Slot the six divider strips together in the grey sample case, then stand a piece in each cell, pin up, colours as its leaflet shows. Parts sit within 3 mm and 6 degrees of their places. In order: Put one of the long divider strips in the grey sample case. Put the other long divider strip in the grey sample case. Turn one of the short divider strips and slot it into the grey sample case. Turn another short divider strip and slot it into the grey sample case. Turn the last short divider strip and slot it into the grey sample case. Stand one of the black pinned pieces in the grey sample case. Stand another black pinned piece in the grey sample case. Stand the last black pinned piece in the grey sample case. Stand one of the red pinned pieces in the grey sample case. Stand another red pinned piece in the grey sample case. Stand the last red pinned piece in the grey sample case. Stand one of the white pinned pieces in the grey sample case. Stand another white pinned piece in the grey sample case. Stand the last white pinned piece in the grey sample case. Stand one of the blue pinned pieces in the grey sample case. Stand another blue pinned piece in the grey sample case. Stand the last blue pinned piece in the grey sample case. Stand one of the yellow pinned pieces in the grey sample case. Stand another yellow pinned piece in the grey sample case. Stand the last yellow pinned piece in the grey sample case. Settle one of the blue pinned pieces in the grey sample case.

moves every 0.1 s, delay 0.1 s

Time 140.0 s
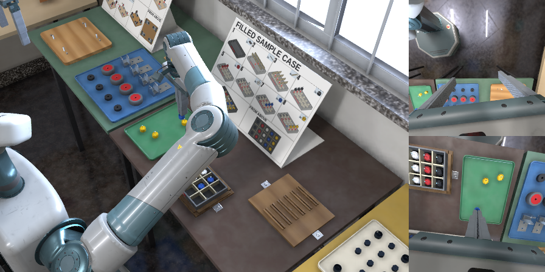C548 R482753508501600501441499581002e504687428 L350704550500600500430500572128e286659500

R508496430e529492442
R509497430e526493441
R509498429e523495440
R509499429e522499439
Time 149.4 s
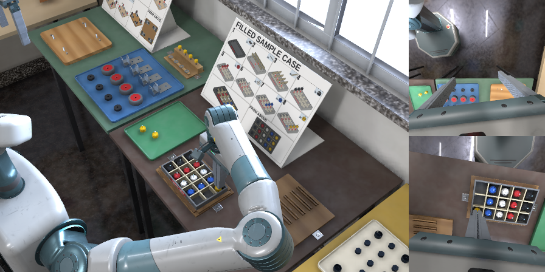C548 R510762444500600500441500581002e528697362 L350704550500600500430500572128e286660500

hold
hold
R500500499
hold
R500500499500500500522
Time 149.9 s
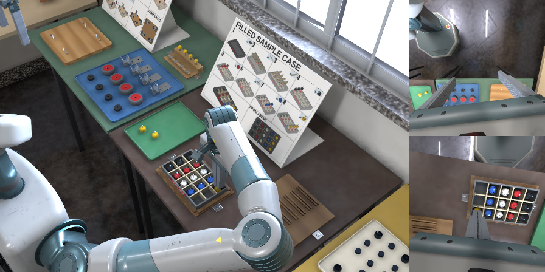C548 R510762444500600500441500581002e528696361 L350704550500600500430500572128e286660500

hold
hold
hold
R499496499
R500489499
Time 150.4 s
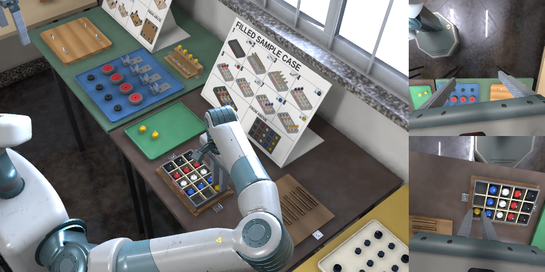C548 R510763444500600500441500581024e528696361 L350704550500600500430500572128e286660500

R493484506
R482482518
R470485531e492480539
R461489541e489478551
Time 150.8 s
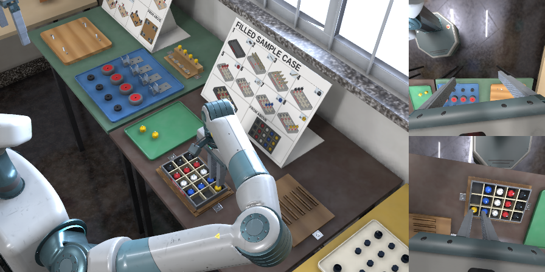C548 R507758447500600501441500581024e528694363 L350703550500600500430500572128e286660500

R456492547e486479558
R454494549e484483561
R453496549e481486561
R453497549e479488560
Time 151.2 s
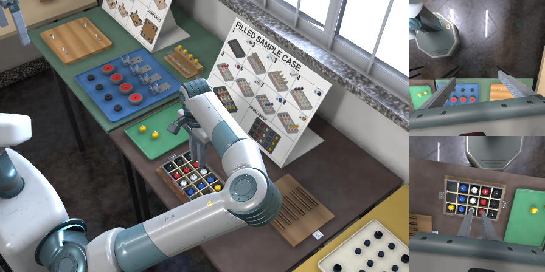C548 R493756463500600500441501581024e523687381 L350704551500600500430500572128e286659500

R453499548e476490560
R453500549e474492559
R453501549e472495559
R453502549e469497558
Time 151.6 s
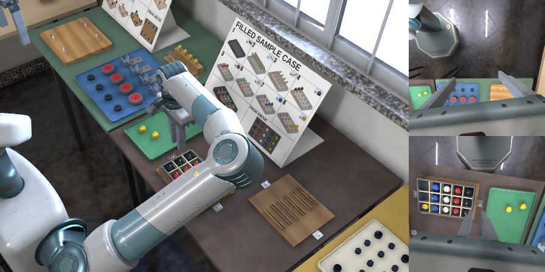C548 R475755482500600500441501581024e513682407 L350704551500600500430500572128e286659500

R456504546e469500554
R459507543e469503549
R468508533
R481508519
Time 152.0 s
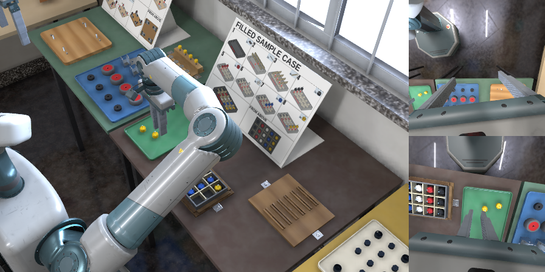C548 R463757496500600500441501581024e505682421 L350704551500600500430500572128e286659500

R492506507
R499504500
hold
R500500499
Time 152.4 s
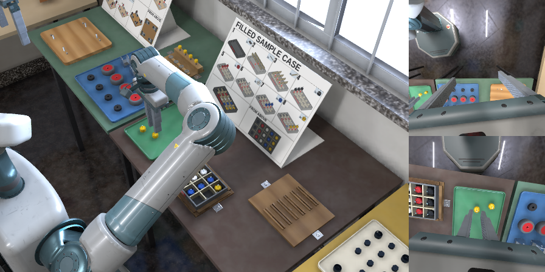C548 R460759499500600500441500581024e502683426 L350704550500600500430500572128e286659499

hold
hold
R500505499
R501511499
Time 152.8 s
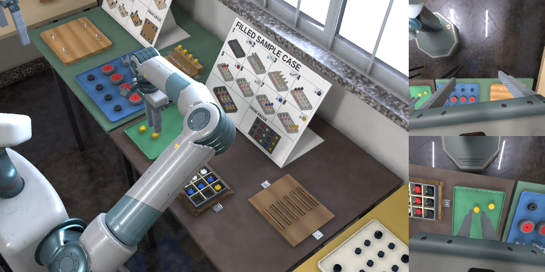C548 R459759500500600500441500581024e502684426 L350704551500600500430500572128e286660500

R501513499
R501509499
R500504499
hold
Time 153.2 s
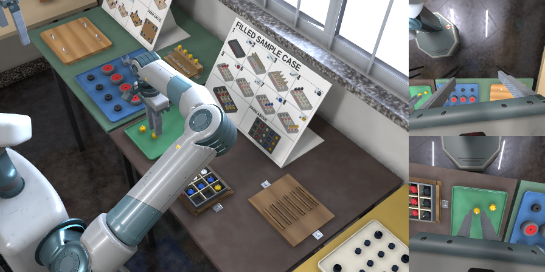C548 R460763500500600500441500581024e503685427 L350704551500600500430500572128e286660500

R500500499
hold
hold
R500499499500500500476
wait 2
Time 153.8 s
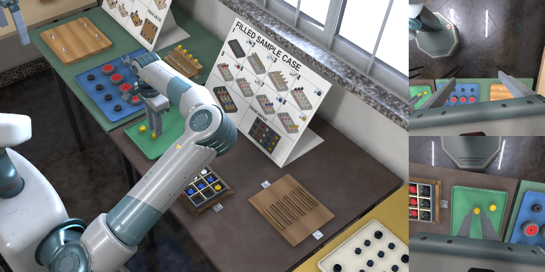C548 R460764500500600500441500581019e503686427 L350704551500600500430500572128e286660500

hold
R500492498
R500479498
R505471491
